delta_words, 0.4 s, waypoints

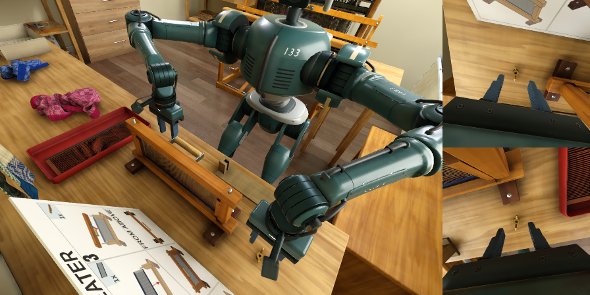R -137 478 523, 0 100 -1, -78 1 63, 50. L 144 471 158, 0 100 0, -76 0 65, 50. Base. Camera 537, 7 71 70, 100 -9 0

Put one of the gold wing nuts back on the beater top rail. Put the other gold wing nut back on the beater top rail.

R right 0 L right 1 down 9 near 1 ccw 2 B500500500
